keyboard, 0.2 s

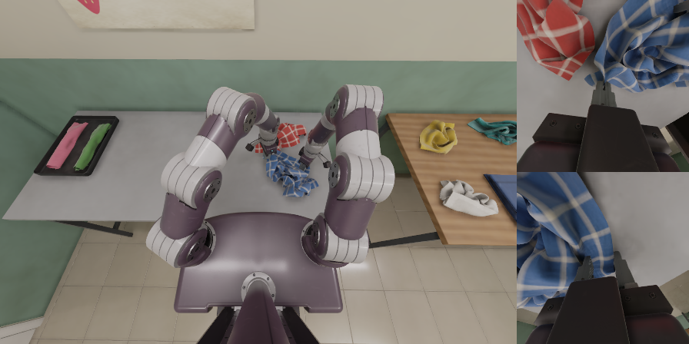R 228 746 426, 0 100 0, 63 0 77, 40. L 40 691 452, 1 100 1, 36 0 -93, 2. Base. Head 0 62. Camera 1560, 0 88 47, 100 0 0

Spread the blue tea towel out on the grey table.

R> x7 L> x2
